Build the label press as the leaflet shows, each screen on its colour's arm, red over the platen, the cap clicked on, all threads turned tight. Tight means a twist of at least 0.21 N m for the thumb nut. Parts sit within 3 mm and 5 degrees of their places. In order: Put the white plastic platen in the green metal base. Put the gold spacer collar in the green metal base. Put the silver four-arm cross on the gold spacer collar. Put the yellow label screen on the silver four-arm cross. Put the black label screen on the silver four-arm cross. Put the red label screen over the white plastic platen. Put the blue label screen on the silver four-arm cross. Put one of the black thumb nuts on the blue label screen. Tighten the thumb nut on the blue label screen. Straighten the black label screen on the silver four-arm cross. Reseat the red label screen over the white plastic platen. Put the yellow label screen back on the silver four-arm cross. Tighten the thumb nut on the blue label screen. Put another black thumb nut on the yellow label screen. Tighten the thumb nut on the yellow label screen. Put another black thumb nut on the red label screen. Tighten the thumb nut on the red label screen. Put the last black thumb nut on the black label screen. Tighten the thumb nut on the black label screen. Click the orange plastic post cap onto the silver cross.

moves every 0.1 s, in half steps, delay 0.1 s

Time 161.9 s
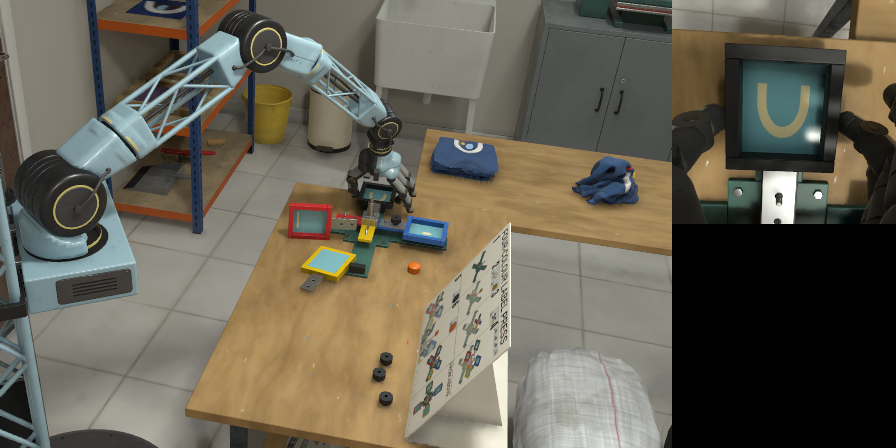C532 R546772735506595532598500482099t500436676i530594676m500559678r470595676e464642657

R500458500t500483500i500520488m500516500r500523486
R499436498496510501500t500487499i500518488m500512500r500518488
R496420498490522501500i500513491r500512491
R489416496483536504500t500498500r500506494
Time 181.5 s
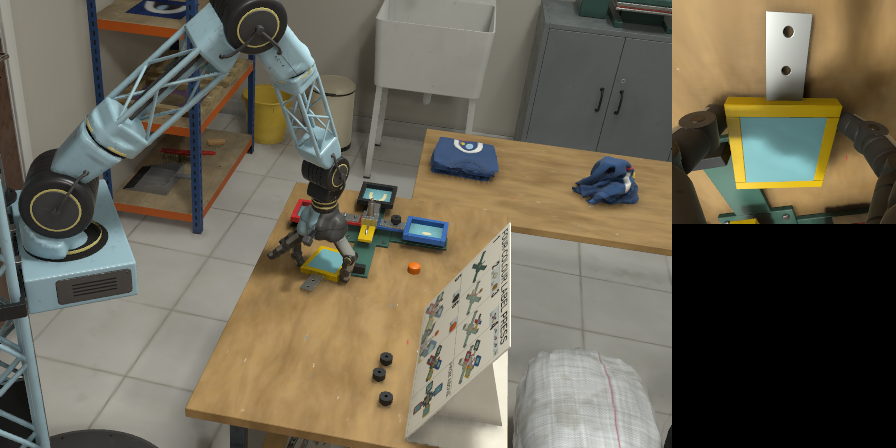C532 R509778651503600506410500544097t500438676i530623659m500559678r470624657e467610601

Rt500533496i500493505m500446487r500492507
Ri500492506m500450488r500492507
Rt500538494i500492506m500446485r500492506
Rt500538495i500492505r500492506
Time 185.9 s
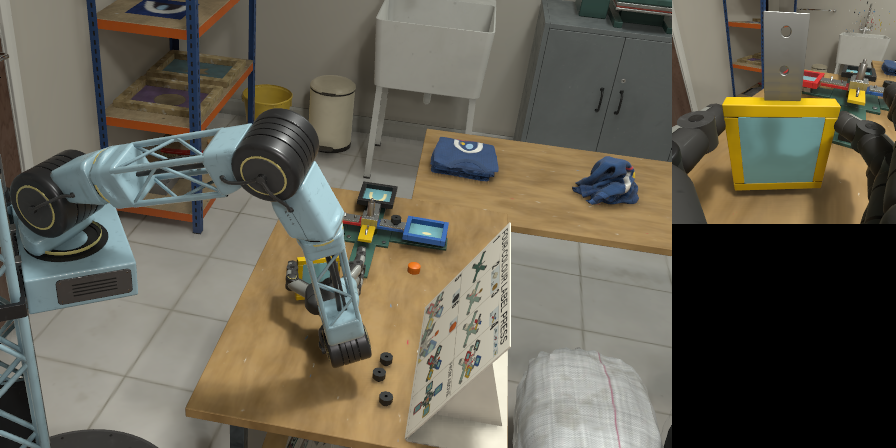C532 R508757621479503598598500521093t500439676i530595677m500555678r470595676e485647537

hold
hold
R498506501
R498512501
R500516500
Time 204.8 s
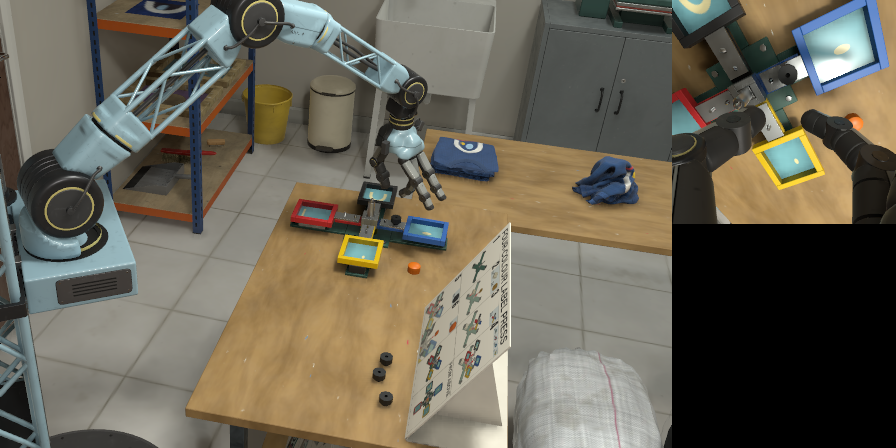C532 R553743695503600508573503431032t500471676i530621660m500526678r470625657e464620633

R513530515497578503500
R512534514498576504500
R508536509498572504500
R505538506500568506500
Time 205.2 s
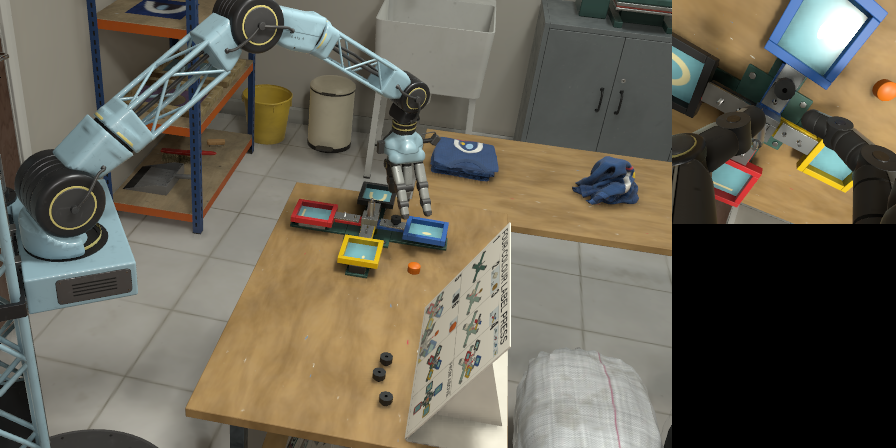C532 R555749698502600504524504403032t500471676i530623659m500527678r470625657e463627644

R504534505501560504500
R503532500500548503500
R500534500500528500500
R501534502500510500500
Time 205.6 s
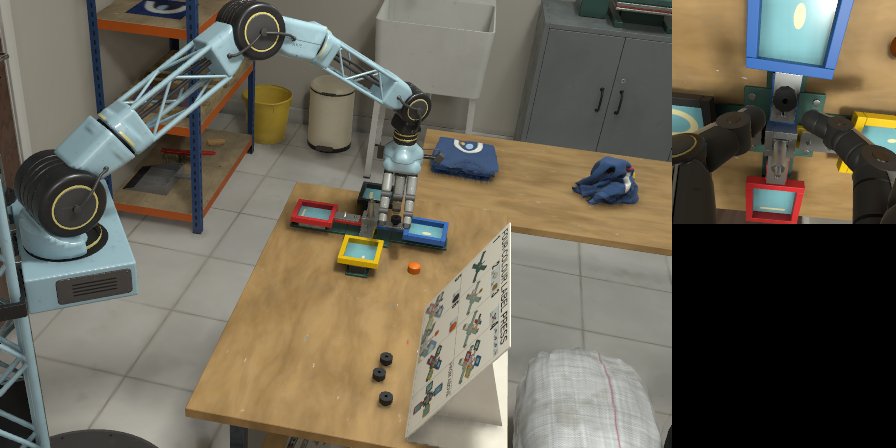C532 R556757699500600503484503401032t500471676i530623659m500527678r470625657e464633650

R500522500500502500500
hold
hold
hold
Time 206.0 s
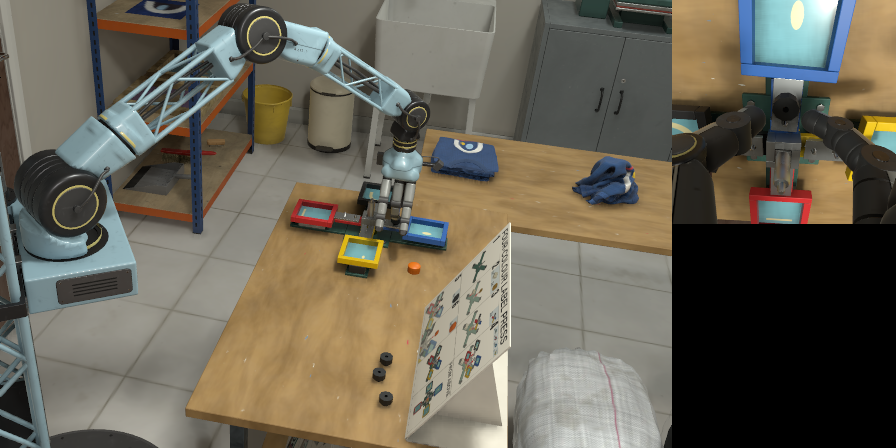C532 R556760699501600503482504402032t500471676i530623659m500527678r470625657e464636652

R536502490496500501500t500501500i500502498m500499500
R574506482493500501500i500503497
R602514475494500502500
R600518476i500503497
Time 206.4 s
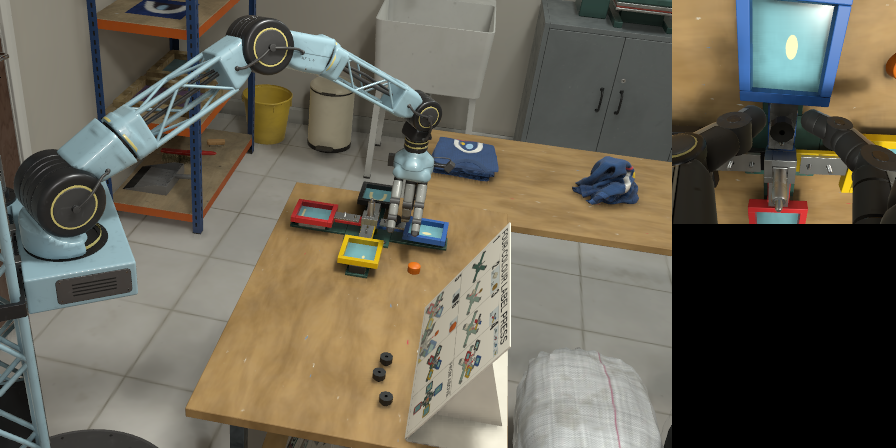C532 R566761697500600500482500402031t500472676i530623659m500526678r470625657e469642652

R574522482
R539528491
R514524498
R503516500
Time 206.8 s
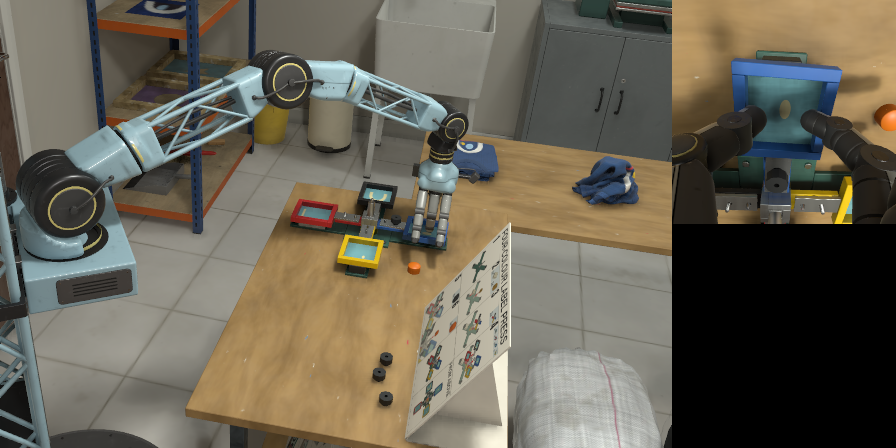C532 R579766694499600500482500402031t500472676i530622659m500526678r470625657e479659649

R502508506
R502502512
R501500510
R500498503
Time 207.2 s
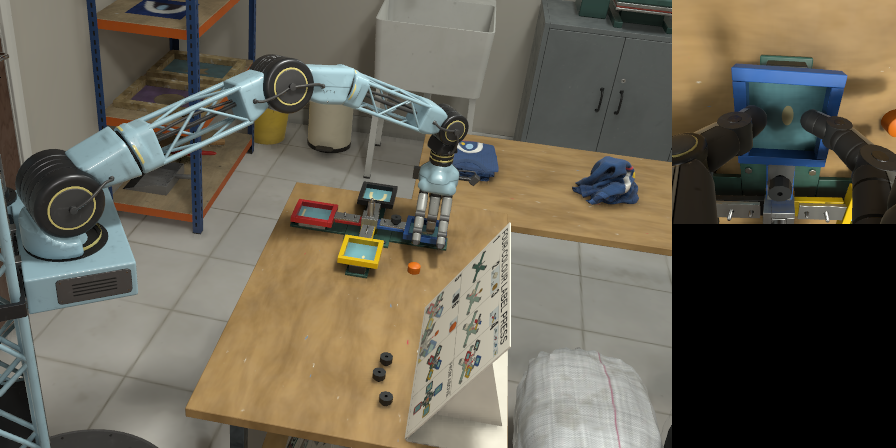C532 R579768695500600500482500402030t500472676i530622659m500526678r470625657e480661649

R500488497
R496476495500494500500
R475468498504466499500
R450470500507436499500
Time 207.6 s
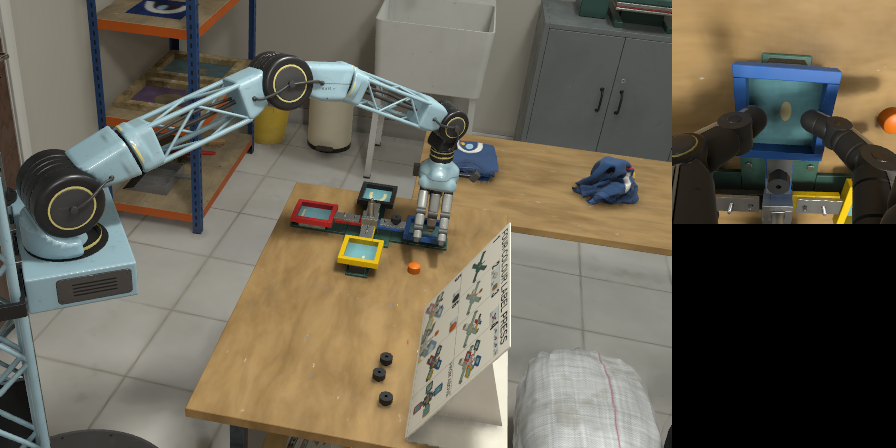C532 R578765695500600500486500401030t500472676i530622659m500526678r470625657e479659649

R437478506506414500500
R434492511501406502500e485442476
R432500516500404503500
R434500514500406503500
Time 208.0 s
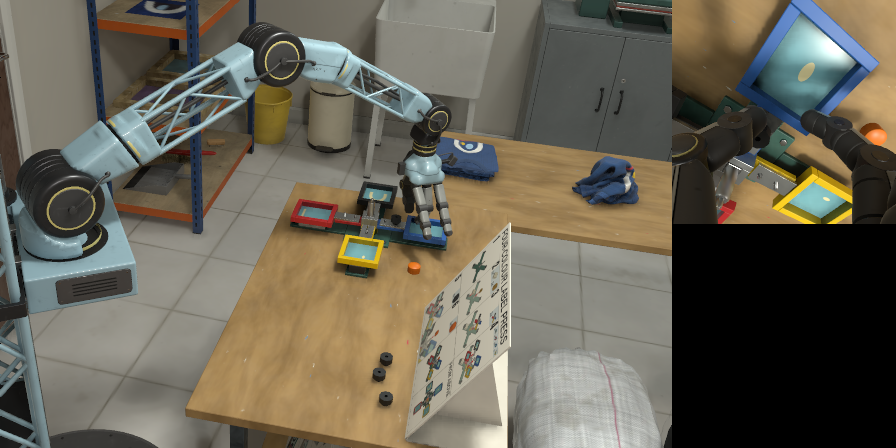C532 R565761697499600503547503412030t500472676i530622659m500526678r470625657e475644645

R445498512500422500500
R470500507500456500500
hold
hold
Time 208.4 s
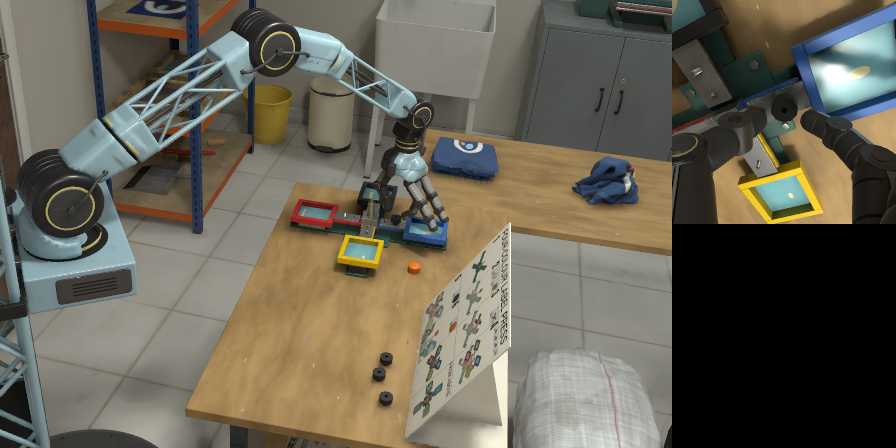C532 R556761699498600502581503442030t500472676i530622659m500526678r470625657e472637642

hold
R516498497497538497500
R532498494496576495500
R549500493495594497500
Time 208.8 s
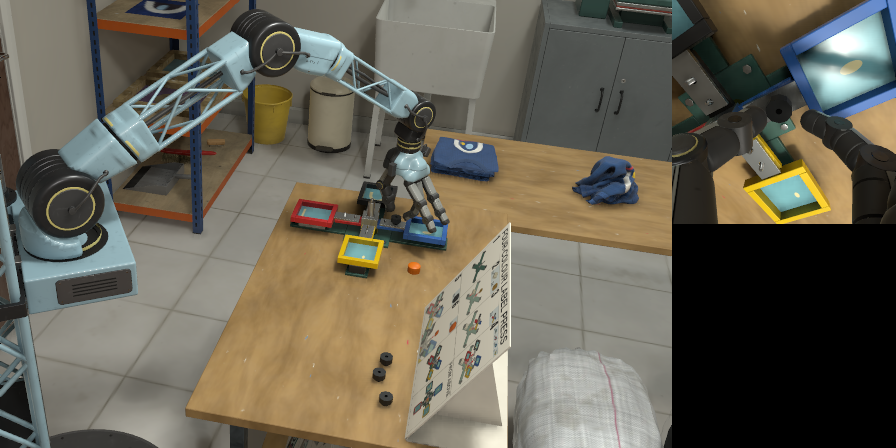C532 R558761698499600501569502428030t500472676i530622659m500526678r470625657e472638643

R565502490496596498500
R573506488499596498500
R571510488502594499500
R559518489502572499500
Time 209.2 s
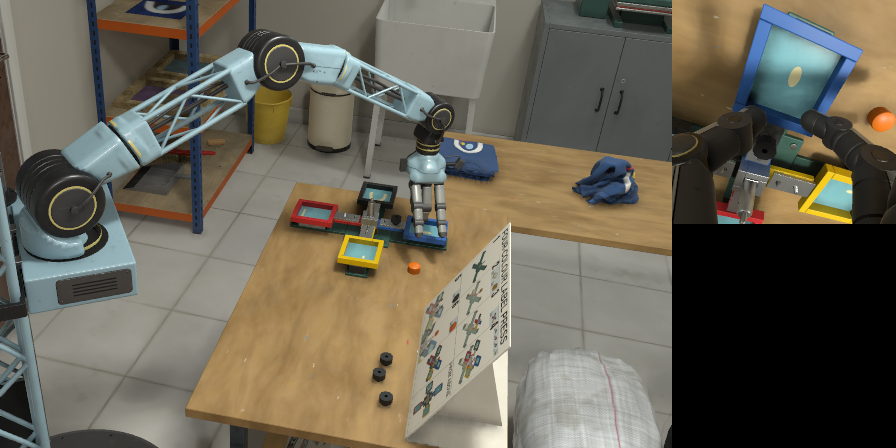C532 R572762696499600500506500400030t500472676i530622659m500526678r470625657e474648649

R542526494500536500500
R521528498
R509520498
R501510502500498497500
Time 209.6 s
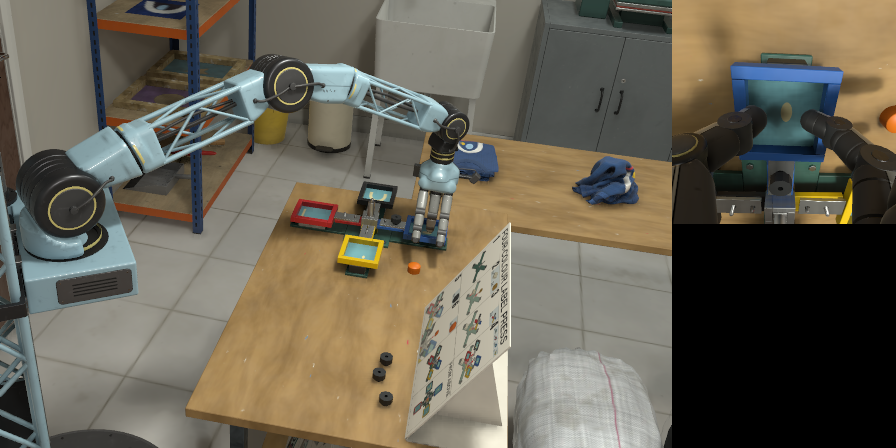C532 R579767695499600500482499402030t500472676i530622659m500526678r470625657e480661649

R502504509
R502500512
R501500507
R500494500
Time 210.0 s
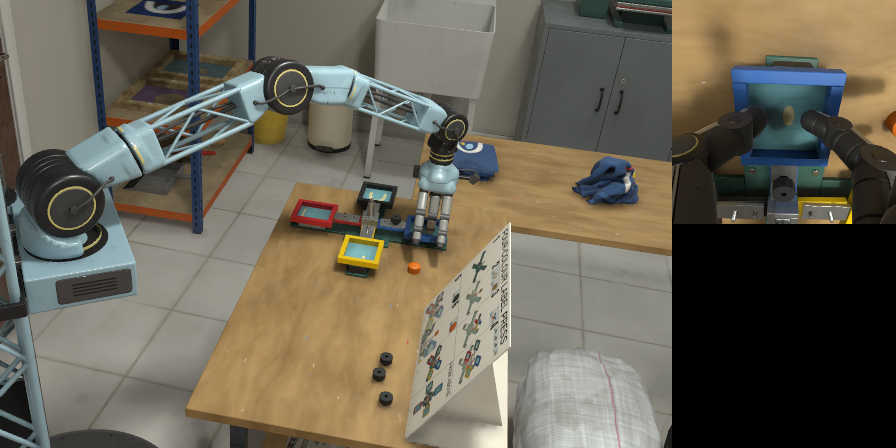C532 R580767696500600500482500402030t500472676i530622659m500526678r470625657e480662650

R500482497
R486472496503482500500
R462468495506450500500
R442472499506424500500
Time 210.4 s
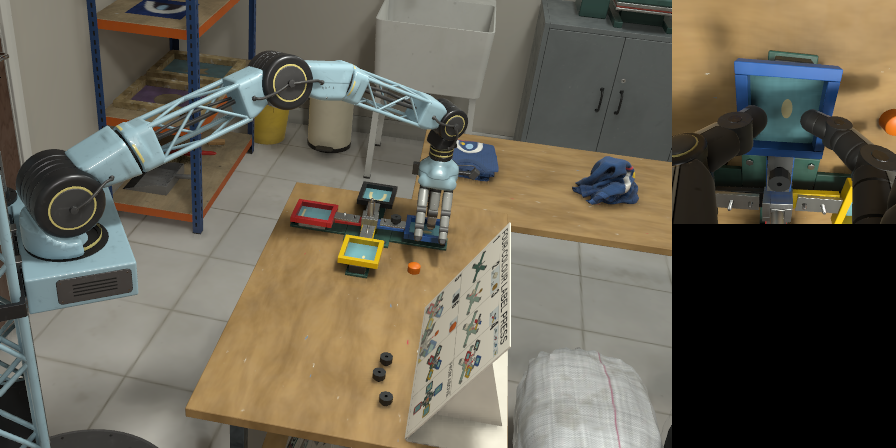C532 R578764696500600501492501400030t500472676i530622659m500526678r470625657e479659649

R434484506504412502500
R432498510501408502500
R434502511501408502500
R434498511500408500500e490458479
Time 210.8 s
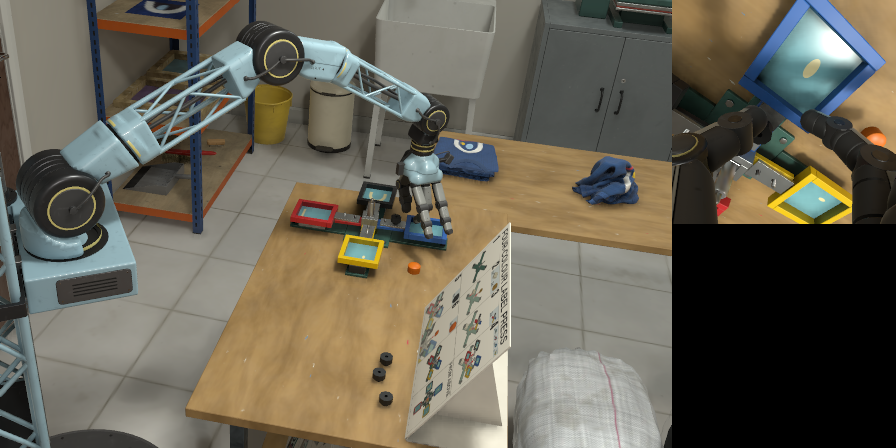C532 R564761697499600503553504415030t500472676i530622659m500526678r470625657e474643645

R454498507498434501500
R480500504
R497502500500496503500
hold
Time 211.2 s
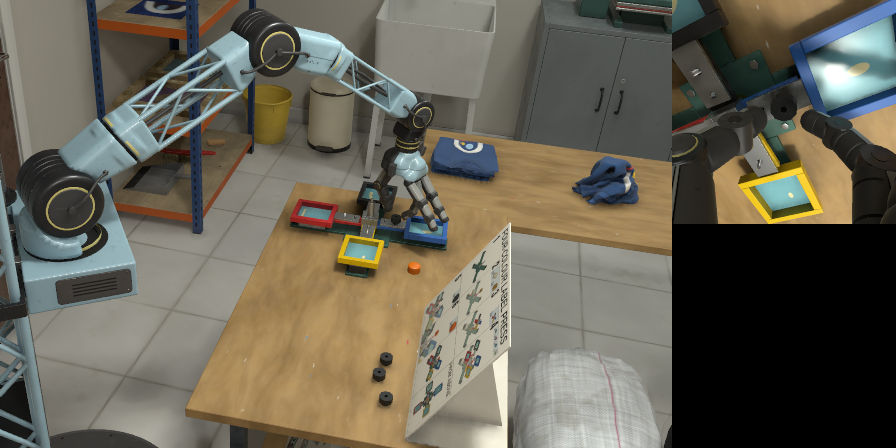C532 R556761699497600502581503441030t500472676i530622659m500526678r470625657e472637642

R500498497500500500500t500499500m500501500
R500504500t500498500m500502500
R500512500
R502518499
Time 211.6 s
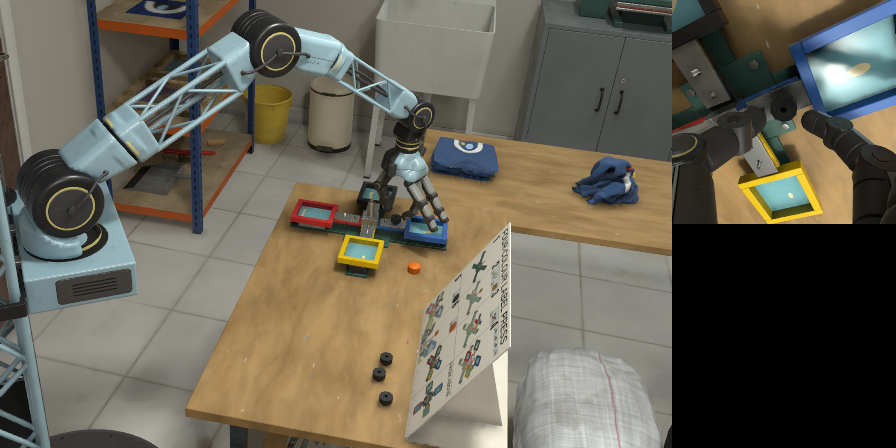C532 R556762699497600502581504441032t500471676i530622659m500527678r470625657e472638642

R500520497
R500518500499500498500
R498512501496500495500
R498506501496500493500
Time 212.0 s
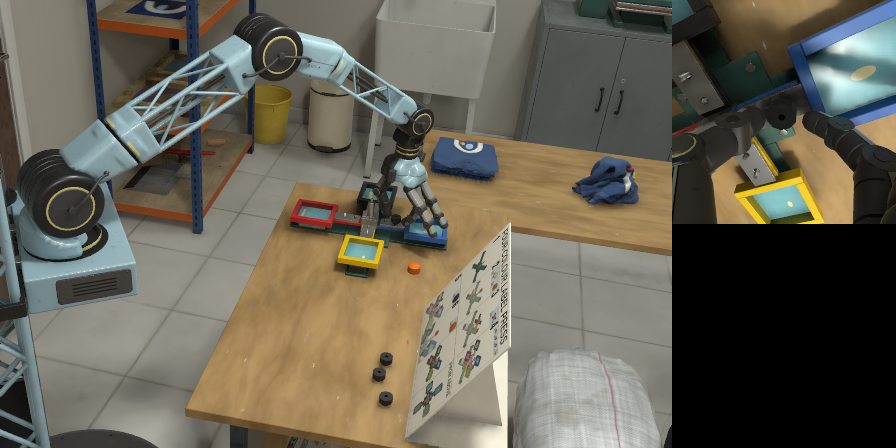C532 R556766699498600501581503441034t500470676i530622659m500527678r470625657e473640643

R498500501
hold
hold
hold
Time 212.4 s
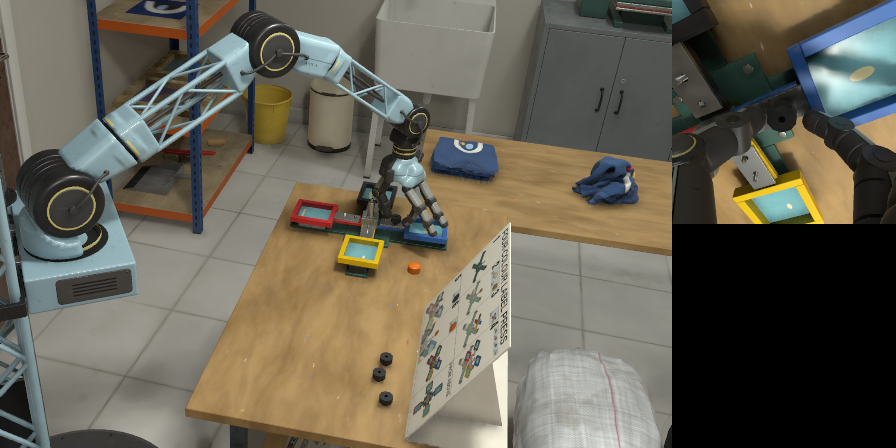C532 R556766699500600500581500441034t500470676i530622659m500527678r470625657e472639645

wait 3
R497500500
hold
R500500500
hold
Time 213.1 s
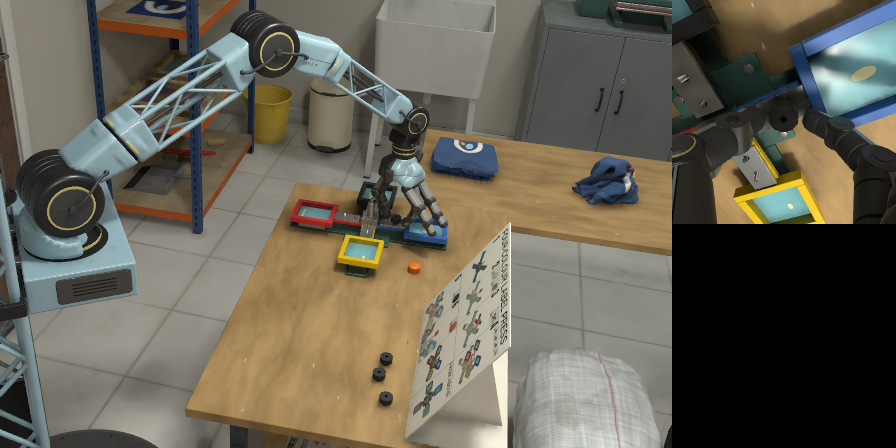C532 R556766699500600500581500441034t500470676i530622659m500527678r470625657e471639645

Rt500502500i500502498m500497500
Rt500506500m500495500
Rt500509500m500495500
Rt500504500i500503497m500495500
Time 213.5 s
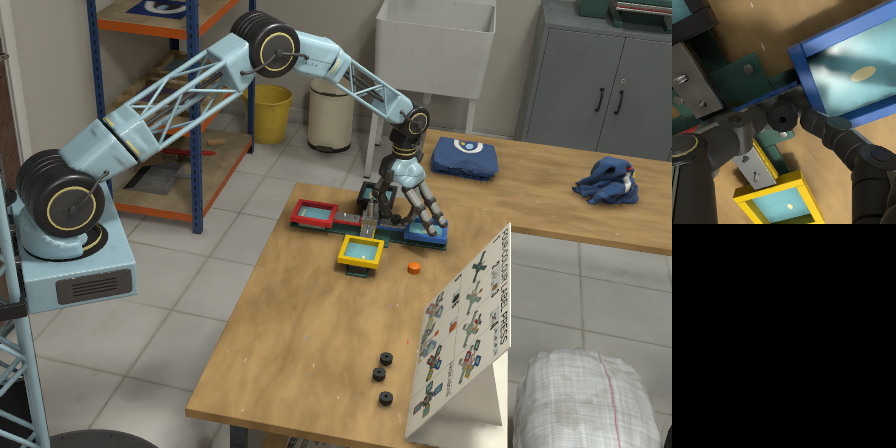C532 R556766699500600500581500441028t500473676i530621660m500524678r470625657e472639645

Rt500499500m500495500
Rt500503499m500496499r500500501
Rt500516494i500501499m500478491r500497503
Rt500527489i500498502m500463481r500493506
Rt500532485i500494505m500456474r500493506
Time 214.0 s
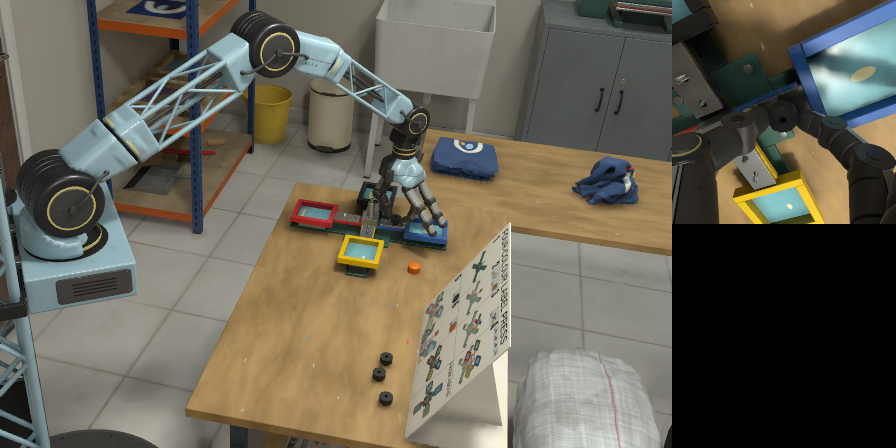C532 R556766699500600500581500441022t500476676i530620661m500521678r470624657e472639645

R503500503i500493506r500492506
R504502505500512500500i500492506r500492506
R503502503500548500500i500494504m500457476r500492506
R503500500500580500500i500495503r500492505
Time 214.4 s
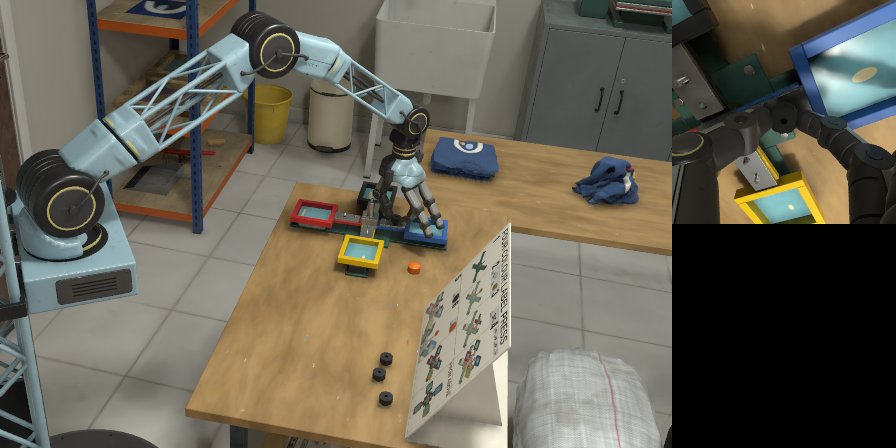C532 R556766699500600500579500439019t500478675i530613667m500520677r470615665e472639645

R502500499500596500500i500495503m500457475r500492505
R502500499502600499500i500494503m500456475r500492505
R506500500500600497500i500494504r500492505
R508500501499600498500i500494503r500492504
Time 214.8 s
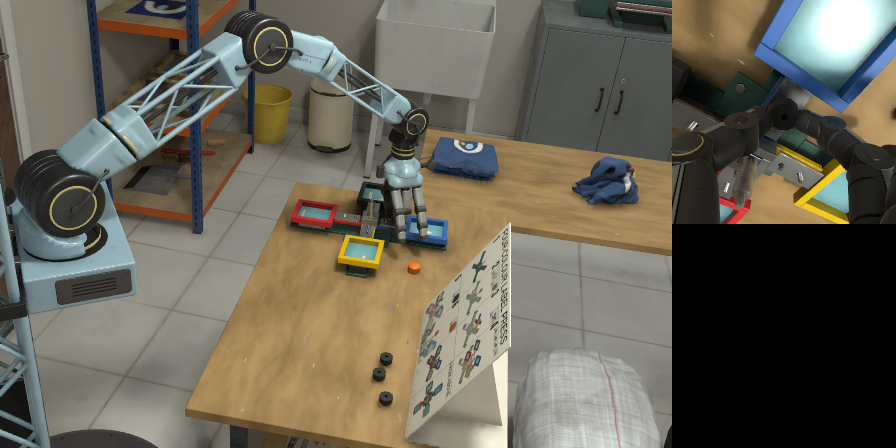C532 R555767699499600500528500404018t500478675i530606671m500519677r470605671e468640651

R510500502500600500500
R506500500502572499500
R509498498500534497500i500497501r500496501
Rt500527487i500496502m500458476r500497501
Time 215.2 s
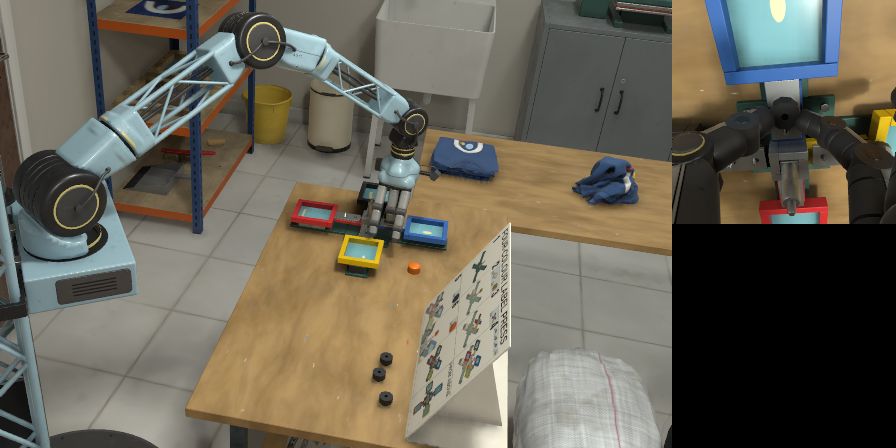C532 R554767700499600500466500406016t500480674i530600674m500519677r470597675e464641657

Rt500526488i500496502m500459477
Rt500523490i500497501m500462481
Rt500511496i500500499m500482493
R510498494502500499500t500499500i500502499m500499500
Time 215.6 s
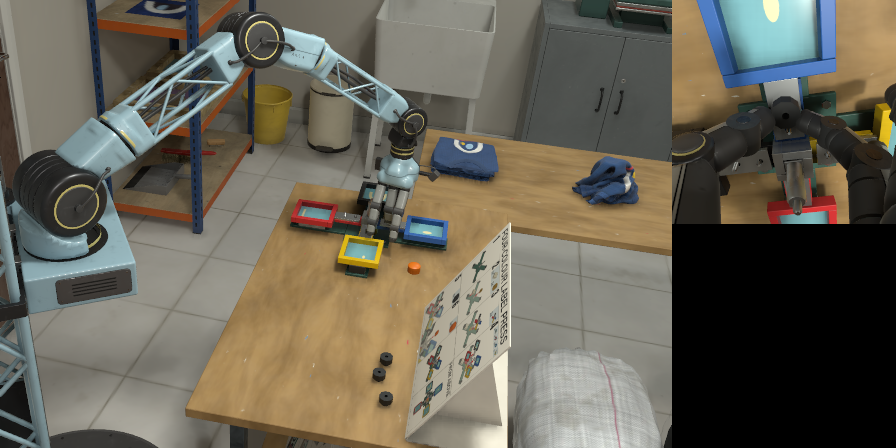C532 R554767700499600500463500407016t500480675i530595676m500520677r470594676e463641657

R510498494502498499500i500503499m500501500
R509500492499496498500
R506500495499492498500t500500499
R505500496500486500500t500500499m500499499
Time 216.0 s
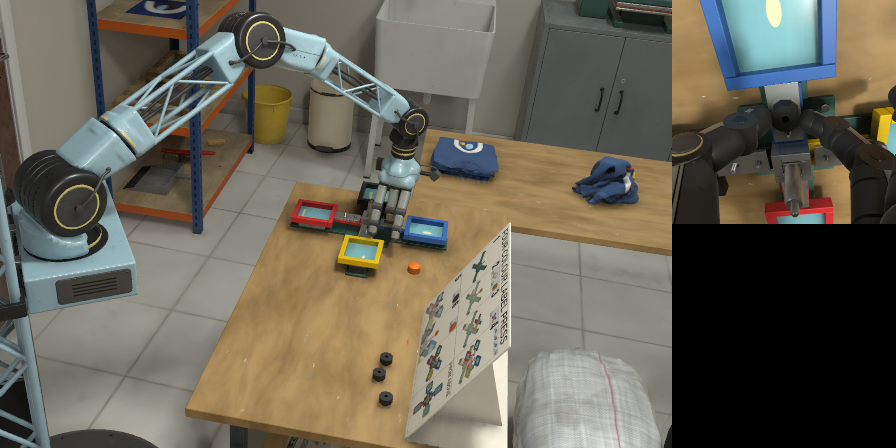C532 R555767699500600500466500406023t500477675i530598675m500523678r470594676e464641657

R505494496503462500500t500496499i500505498m500503499r500506497
R503488497506432500500t500494500i500515491m500504499r500518491
R500484500507414499500t500494501i500516490m500504500r500520489
R500490500506408500500t500496501i500515490m500502501r500519488
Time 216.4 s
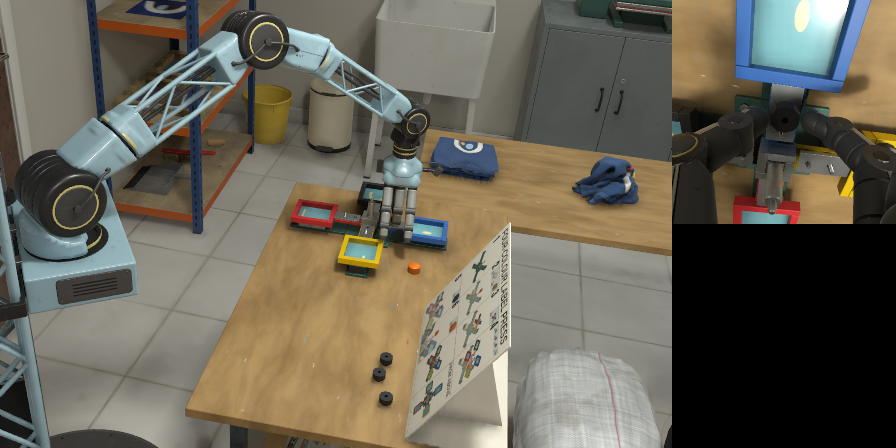C532 R556765699500600502500502400030t500473675i530607670m500526677r470606671e466640653

R500498500501404502500i500513490r500513490
R500508500497400500500i500509493r500509492
R498512501495400497500i500505496e519506479
R500510500496430495500i500505496r500505496
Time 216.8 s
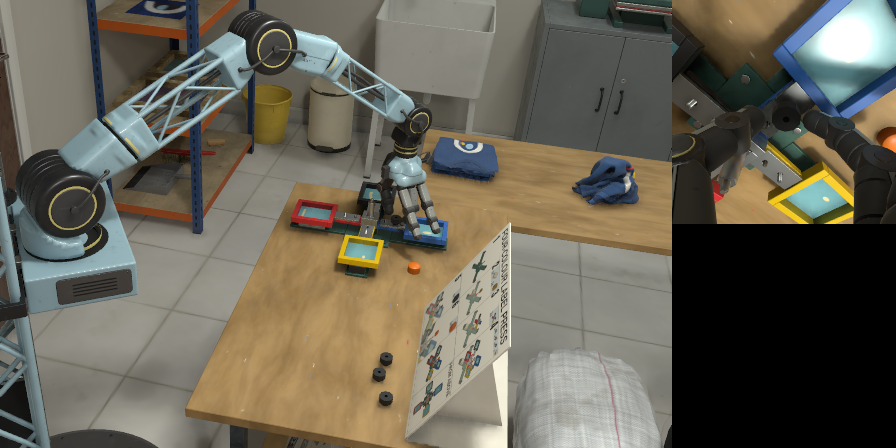C532 R556765699499600501566502425034t500470675i530621660m500528678r470620661e470639647

R503504497499470498500i500503497r500505496
hold
Rr500503497
Rm500499500
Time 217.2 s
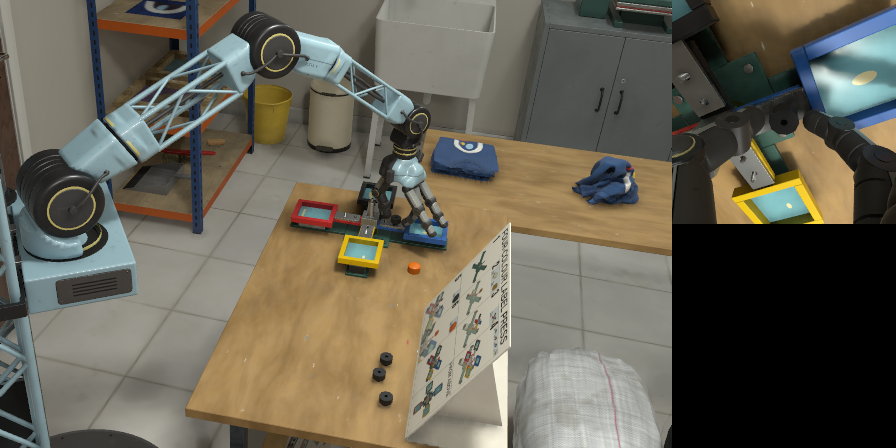C532 R556766699500600500581500441034t500470675i530622659m500528678r470623658e472639645

Rt500503501m500495500
Rt500507501m500492500r500501499
Rt500510500m500495500
Rt500505500m500495500
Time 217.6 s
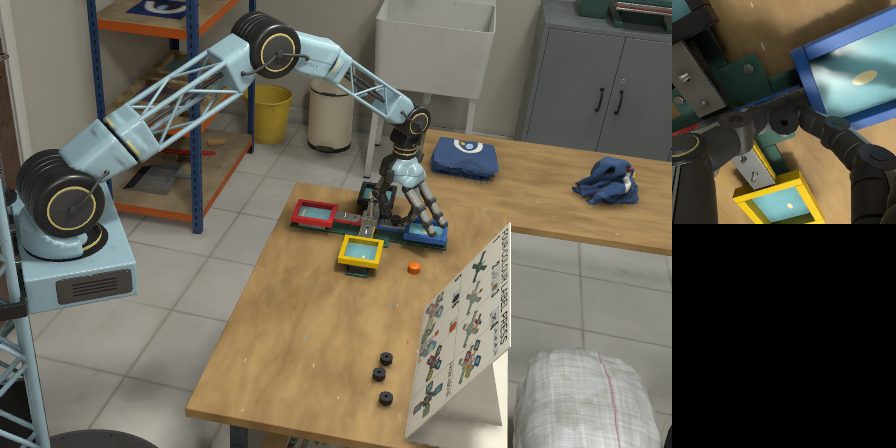C532 R556766699500600500581500441026t500474676i530622660m500523678r470624657e472639645

Rt500503499m500495499
Rt500514494i500500499m500477490r500496504
Rt500524489i500497503m500462481r500493506
Rt500527487i500493505m500459478r500493506
R500500500t500527487i500493505m500459478r500492506
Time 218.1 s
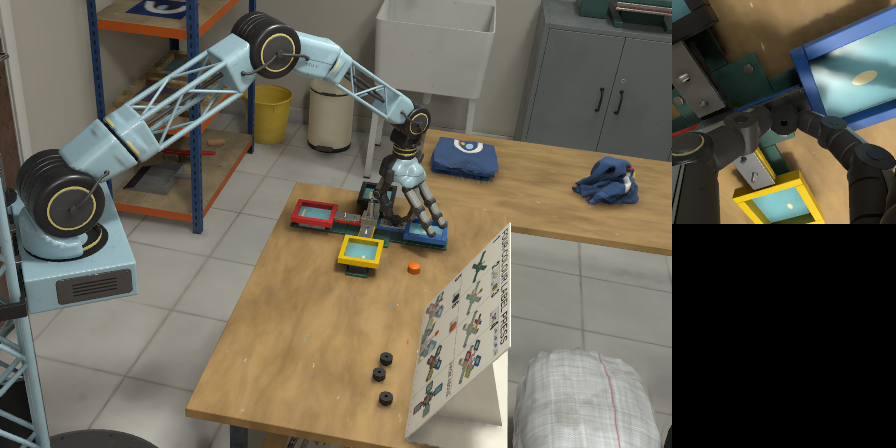C532 R556766699500600500581500441020t500478675i530619662m500521678r470621660e472639645

R500502503500502500500i500492506r500492506
R500502503500532500500i500492505r500492506
R501502502500570500500i500492505m500458477r500492505
R501500502500592500500t500527488i500495503r500492505
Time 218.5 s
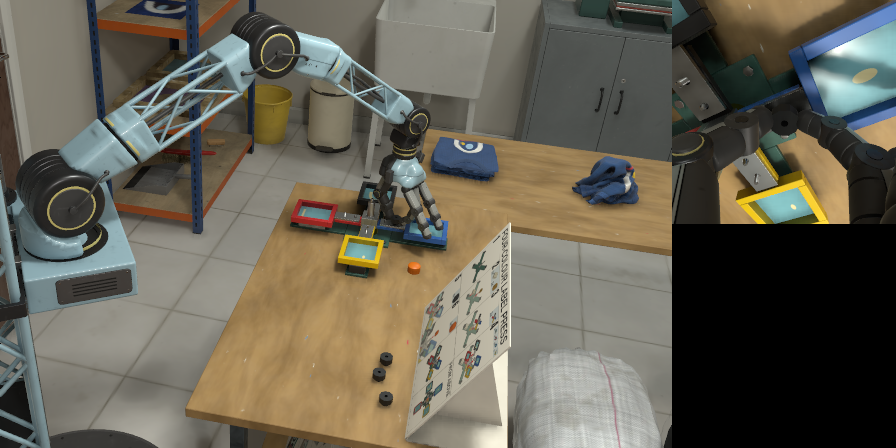C532 R556767699500600500575500434019t500478675i530610669m500520677r470612667e471640646

R500500503502598499500t500527487i500494503r500493504
R495502504500600500500m500457476r500493504
R490500503500598500500t500524489i500495503m500459478
R487502506501598502500i500495502m500460479r500495502
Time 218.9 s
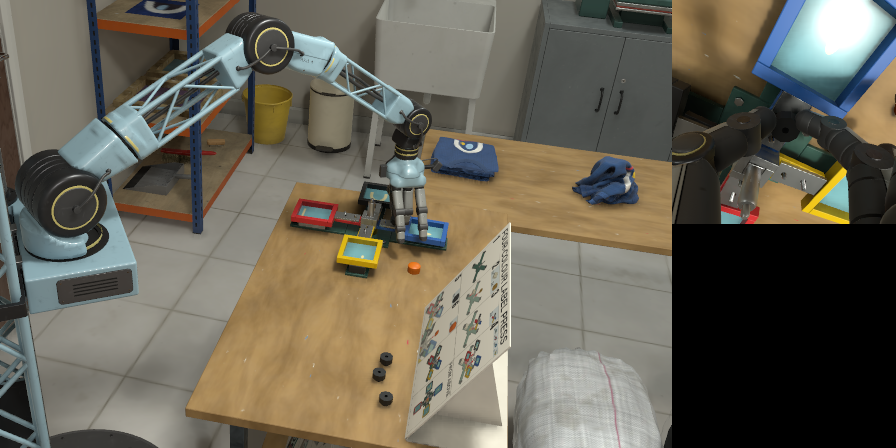C532 R558767699501600500518500402016t500481674i530602673m500520677r470603673e468641652

R480500507501584502500t500521490m500463480
R475500513500548503500t500517492m500469483r500497501
R472500516500518503500t500513494i500497501m500474487r500496502
R472502516t500511495m500479490
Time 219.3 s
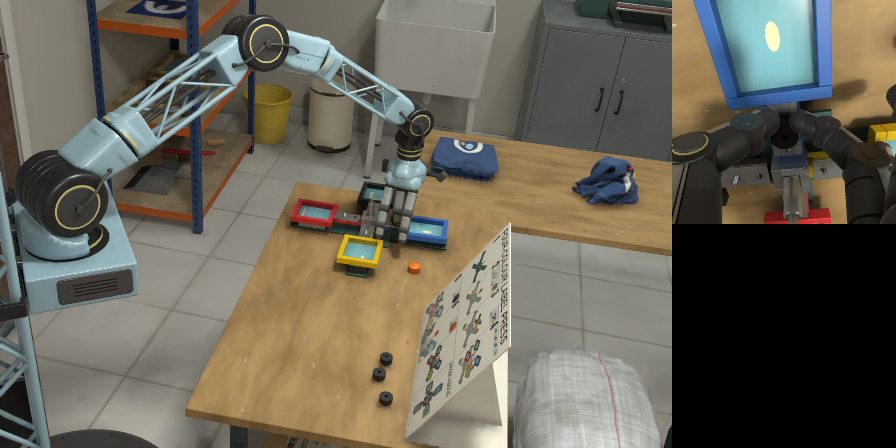C532 R560766698501600500464500407007t500484673i530597675m500515676r470598675e465642657

Rt500509496m500482491
Rm500483492r500499500
R474502516t500506498m500489496
R479500512t500501500m500497500r500501500
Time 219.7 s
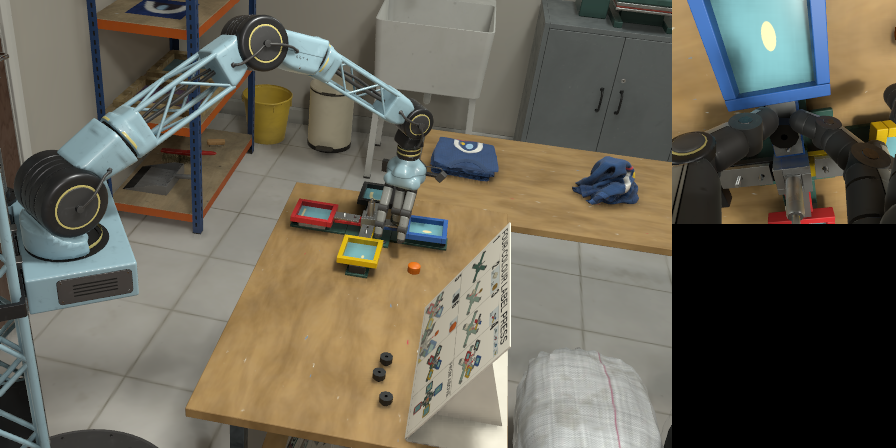C532 R559766698502600499462500407010t500483674i530595676m500515676r470594677e465642657

R484500509t500499500i500501500m500499500
R487498506m500499499
R493498501t500501499m500497498
R491500502501498502500i500499500m500497498
